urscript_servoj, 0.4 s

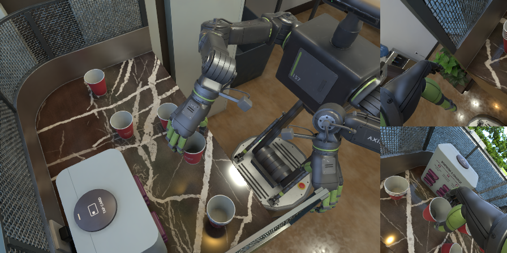R joints 104 7 -71 62 -113 88 -137, 601 16 1176, -1 0 -100, 98 19 -1, 64, tips 15 7 124, 21 87 126, 4 86 126, -12 81 122, -27 83 110. L joints 137 52 -118 128 91 -105 128, 380 277 1083, -1 -2 -100, -47 -88 2, 96, tips 15 13 123, 21 -106 124, 4 -106 125, -12 -107 121, -28 -104 102. Torso joints 405. Base. Camera 803 332 1822, -29 -46 -84, -84 54 -1
servoj([1.8236, 0.1160, -1.2380, 1.0869, -1.9656, 1.5431, -2.3963]) # right
rq_move(84) # right
set_thumb([0.015, 0.007, 0.124]) # right
set_index([0.021, 0.087, 0.126]) # right
set_middle([0.004, 0.086, 0.126]) # right
set_ring([-0.012, 0.081, 0.122]) # right
set_little([-0.027, 0.083, 0.110]) # right
servoj([2.3930, 0.9001, -2.0570, 2.2424, 1.5822, -1.8391, 2.2325]) # left
rq_move(0) # left
set_thumb([0.015, 0.013, 0.123]) # left
set_index([0.021, -0.106, 0.124]) # left
set_middle([0.004, -0.106, 0.125]) # left
set_ring([-0.012, -0.107, 0.121]) # left
set_little([-0.028, -0.104, 0.102]) # left
set_torso([0.405])
set_base([0.000, 0.000, 0.0000])

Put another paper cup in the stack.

servoj([1.8245, 0.1204, -1.2371, 1.0958, -1.9655, 1.5457, -2.3918]) # right
rq_move(96) # right
set_thumb([0.016, 0.010, 0.124]) # right
set_index([0.021, 0.085, 0.126]) # right
set_middle([0.004, 0.086, 0.125]) # right
servoj([2.3955, 0.8994, -2.0550, 2.2464, 1.5856, -1.8409, 2.2366]) # left
set_middle([0.004, -0.107, 0.125]) # left
set_ring([-0.012, -0.106, 0.122]) # left
set_base([0.034, -0.001, 0.2042])
